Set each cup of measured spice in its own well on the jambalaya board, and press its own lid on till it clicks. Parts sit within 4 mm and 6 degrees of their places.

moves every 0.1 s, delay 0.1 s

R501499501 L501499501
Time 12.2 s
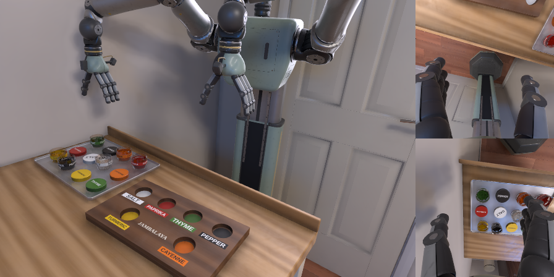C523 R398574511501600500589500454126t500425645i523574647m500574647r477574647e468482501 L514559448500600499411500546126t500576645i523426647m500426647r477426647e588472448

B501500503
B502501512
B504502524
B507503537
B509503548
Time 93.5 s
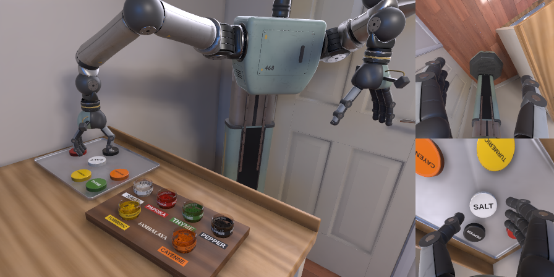C523 R405613474499600500401499486072t500454645i523544647m500544647r477544647e459501442 L604559428500600499403500476126t500576645i523426647m500426647r477426647e660472477

R501514501e494505503
R499515501
R500512501499501500500
R501508501
R501505501
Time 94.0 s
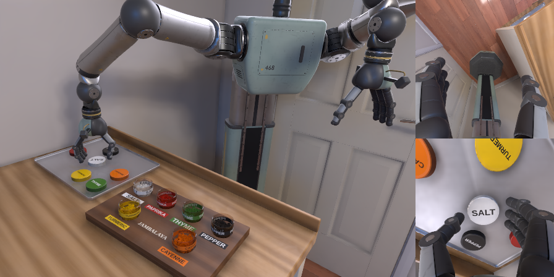C523 R405621474499600499401499487072t500454645i523544647m500544647r477544647e456504444 L604559428500600499403500476126t500576645i523426647m500426647r477426647e660472477

R501504501
hold
hold
hold
R500500502
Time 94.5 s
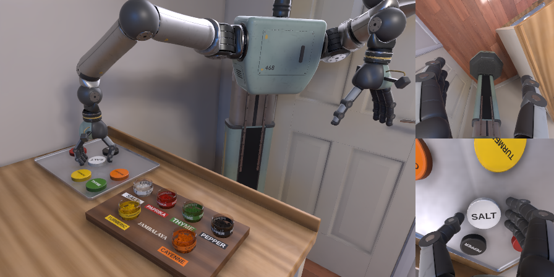C523 R405622474499600500401499487072t500454645i523544647m500544647r477544647e456505444 L604559428500600499403500476126t500576645i523426647m500426647r477426647e660472477

hold
R501501501
R501499501
hold
hold
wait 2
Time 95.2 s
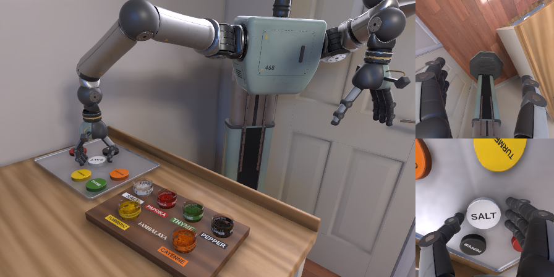C523 R405622474499600500401499487071t500454645i523544647m500544647r477544647e456505444 L604559428500600499403500476126t500576645i523426647m500426647r477426647e660472477

hold
Rt500503500i500497500m500497500r500497500
Rt500505500i500495500m500495500r500495500
hold
Rt500505500i500495500m500495500r500495500
Rt500505500i500495500m500495500r500495500
Rt500505500i500495500m500495500r500495500
Rt500505500i500495500m500495500r500495500
Rt500500501i500495500m500499500r500495500
Ri500495500r500495500
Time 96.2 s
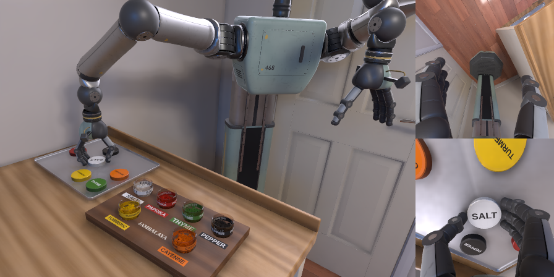C523 R405622474499600500401499487058t500461645i523533647m500537647r477534647e456505444 L604559428500600499403500476126t500576645i523426647m500426647r477426647e660472477

Rt500499500i500495500r500494500
Ri500495500r500494500
Ri500495500r500494500
Ri500494500r500494500
Ri500499500r500494500
Rr500494500
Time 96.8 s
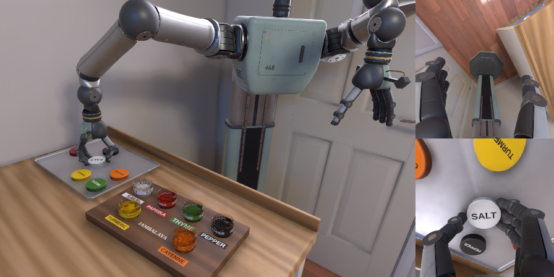C523 R405622474499600500401499487059t500459645i523527647m500536647r477527647e456505444 L604559428500600499403500476126t500576645i523426647m500426647r477426647e660472477

Rt500502500i500498500m500499500r500499500
Rt500508499i500495499m500496500r500497499
Rt500513498i500492498m500494499r500494498
R501496501t500515498m500493499r500493498
R500487501t500515498i500491498m500493499r500492498
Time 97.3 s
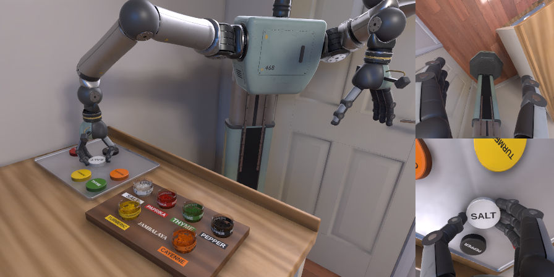C523 R405622474499600500401499487056t500461645i523527647m500534647r477525647e456504444 L604559428500600499403500476126t500576645i523426647m500426647r477426647e660472477

R501476501
R504466499
R511463494
R522465486
R531473479
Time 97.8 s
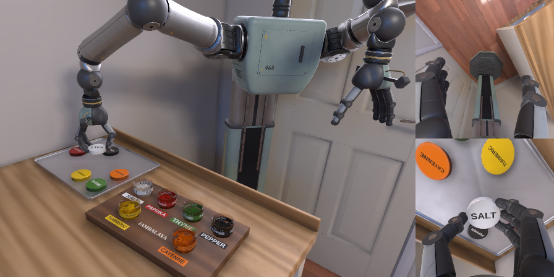C523 R410606470499600499401499487055t500461645i523527647m500534647r477525647e466496440 L604559428500600499403500476126t500576645i523426647m500426647r477426647e660472477

R538484474e542484485
R541492472e544487486
R542495471e546491487
R542496471e547491490
R541496472e546491493
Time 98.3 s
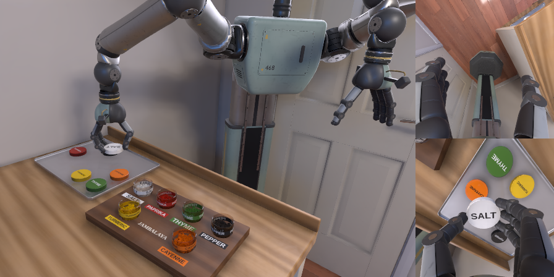C523 R431601455499600500401499487055t500461645i523527647m500534647r477525647e490489432 L604559428500600499403500476126t500576645i523426647m500426647r477426647e660472477

R542495471e547492496
R541495472e546493499
R538495474
R532496478
R525497483
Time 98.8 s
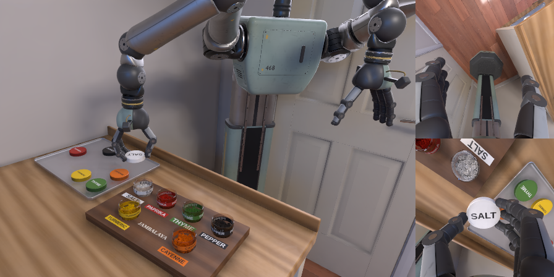C523 R453599438499600500401499487055t500461645i523527647m500534647r477525647e513485432 L604559428500600499403500476126t500576645i523426647m500426647r477426647e660472477

R517497489500499499500
R511498494
R505499498
R501499500
hold
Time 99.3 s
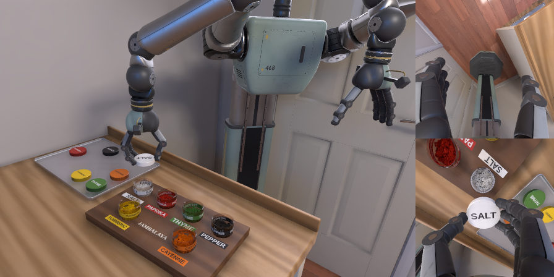C523 R456598436499600500401499486055t500461645i523527647m500534647r477525647e518485432 L604559428500600499403500476126t500576645i523426647m500426647r477426647e660472477

hold
R502500492
R503502483
R503506475
R503511473e500506497
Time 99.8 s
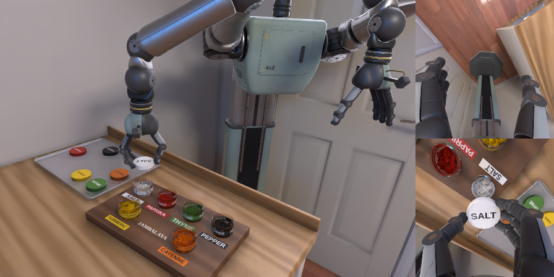C523 R457600429499600500401499486055t500461645i523527647m500534647r477525647e519486432 L604559428500600499403500476126t500576645i523426647m500426647r477426647e660472477

R503515482e498510496
R502517493e497512495
R501515499
R500510501
R500507502
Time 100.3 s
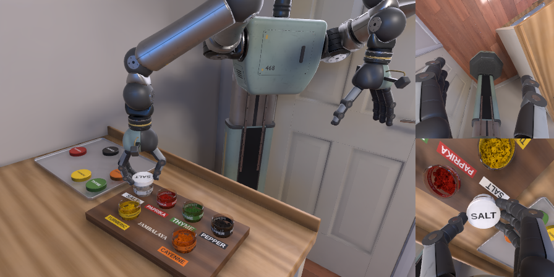C523 R458608423500600500401500486055t500461645i523527647m500534647r477525647e517491430 L604559428500600499403500476126t500576645i523426647m500426647r477426647e660472477

R501506502
R501506501
R500504501
hold
hold
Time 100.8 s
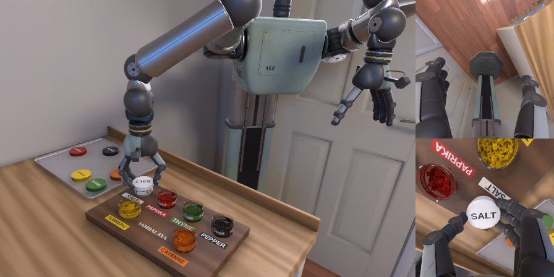C523 R458611424499600500401499486055t500461645i523526647m500534647r477525647e517493429 L604559428500600499403500476126t500576645i523426647m500426647r477426647e660472477

R501499501
hold
R501500501t500517497i500490498m500492499r500491498
R501503501t500523495i500487497m500488498r500488497
R501507501t500524495
R501510501t500524494i500486496r500487496
R501511501500501500500m500488498
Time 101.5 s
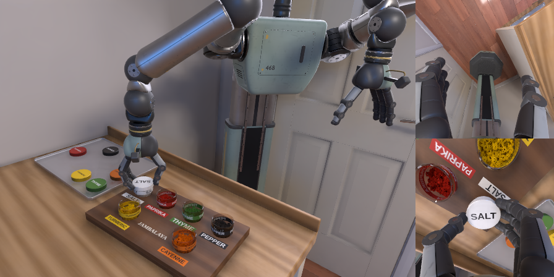C523 R458612424499600500401499486054t500462645i523526647m500534646r477524646e517495428 L604559429500600499403500476126t500576645i523426647m500426647r477426647e660472477

R500511501
R501509501
R501505501
R501500501
R501500501
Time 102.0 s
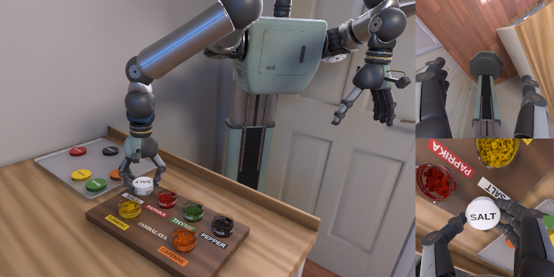C523 R458612424499600500401498487054t500461644i523525646m500533646r477523646e517494429 L604559428500600499403500476126t500576645i523426647m500426647r477426647e660472477

hold
hold
hold
R501500501t500519497i500490498m500491499r500491498
Rt500506500i500497500m500497500r500497500
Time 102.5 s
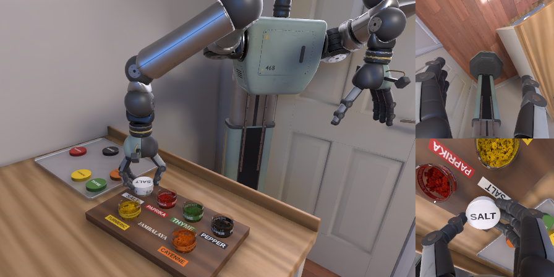C523 R458612424499600500401499487055t500461644i523526646m500534646r477524646e517494429 L604559428500600499403500476126t500576645i523426647m500426647r477426647e660472477

R501499501t500499500i500501500m500501500r500501500
hold
Rm500501500
Rt500499500i500501500m500501500r500501500
Rt500497500i500503500m500503500r500503500
Rt500493500i500509500m500507500r500510500
R500498501t500492500i500515500m500508500r500517500
R500496501t500495500m500505500r500516500
